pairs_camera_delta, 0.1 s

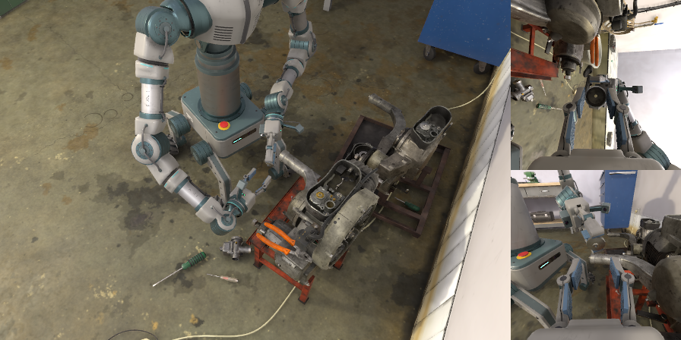R 16 23 1336, 53 -65 55, 85 43 -31, 48. L 51 -34 1349, -11 95 -28, -19 -29 -94, 35. Base. Camera 1575, 0 -58 -81

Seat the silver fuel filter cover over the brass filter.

R: position x=+10 y=-15 z=+5 rotation rx=+0.9 ry=+0.3 rz=-0.3 | L: position x=+0 y=+0 z=+0 grip=-6 | base forward=+0 left=+0 turn_left=+0.0
